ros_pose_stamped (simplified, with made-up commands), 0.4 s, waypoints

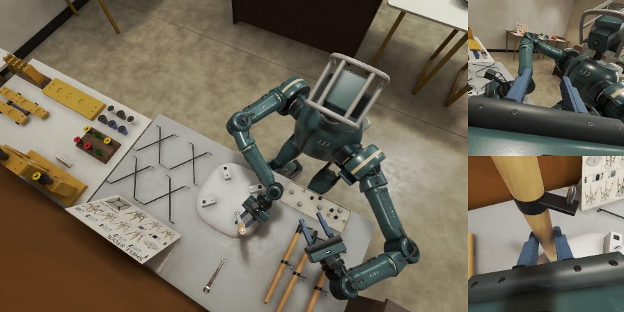R 564 97 921, 86 4 -51, 16 -97 20, 26. L 385 251 1152, -28 -96 -2, -96 28 2, 50. Base. Camera 631 250 2003, -19 -36 -91, -81 58 -6
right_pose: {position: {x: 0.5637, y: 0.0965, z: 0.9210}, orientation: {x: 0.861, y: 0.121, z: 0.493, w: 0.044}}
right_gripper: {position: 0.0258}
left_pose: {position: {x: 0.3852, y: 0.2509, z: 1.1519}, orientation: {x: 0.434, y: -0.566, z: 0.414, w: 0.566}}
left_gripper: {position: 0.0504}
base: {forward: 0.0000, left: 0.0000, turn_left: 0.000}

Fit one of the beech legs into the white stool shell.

right_pose: {position: {x: 0.5634, y: 0.0963, z: 0.9203}, orientation: {x: 0.860, y: 0.121, z: 0.493, w: 0.045}}
right_gripper: {position: 0.0418}
left_pose: {position: {x: 0.3852, y: 0.2505, z: 1.1521}, orientation: {x: 0.435, y: -0.565, z: 0.413, w: 0.566}}
base: {forward: -0.0001, left: -0.0001, turn_left: 0.000}
